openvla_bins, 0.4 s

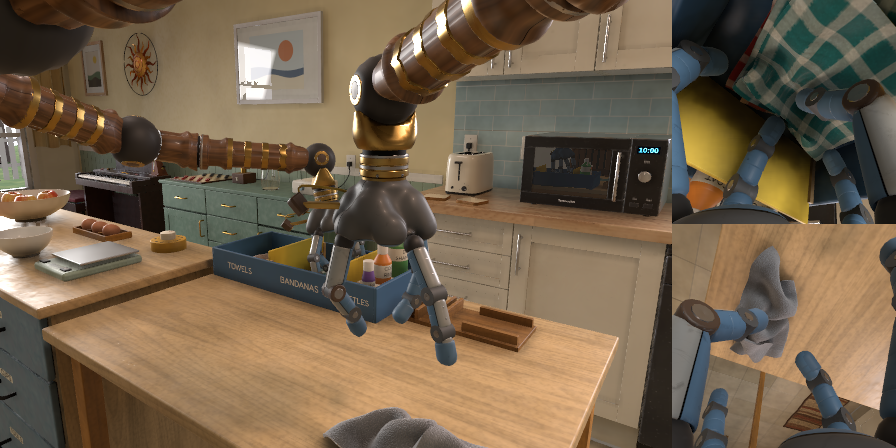R 58 119 631, 0 97 23, 84 -13 53, 47, tips 0 -35 179, 116 0 177, 0 32 178, -116 0 177. L 16 120 1199, 21 98 6, -77 12 63, 22, tips 0 30 179, 80 0 179, 0 -12 179, -80 0 179. Base. Camera 437, 0 -97 -23

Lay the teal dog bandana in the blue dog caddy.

128 128 128 128 128 128 62 128 128 128 128 128 128 128 128 128 128 128 128 127 123 126 128 128 128 29 128 128 128 128 128 128 128 128 128 128 128 128 128 128 128
